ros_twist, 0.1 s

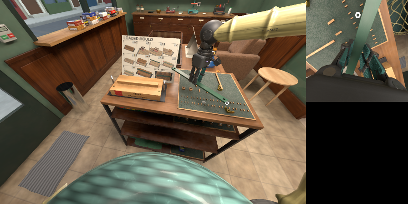R 656 -171 137, -1 -2 -100, -66 75 -1, 28. Camera 129 9 492, 66 9 -74, 13 -99 0

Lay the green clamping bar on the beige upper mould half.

twist: {linear: {x: -0.008, y: 0.269, z: 0.003}, angular: {x: 0.02, y: 0.00, z: 0.62}}
gripper: {position: 0.000}
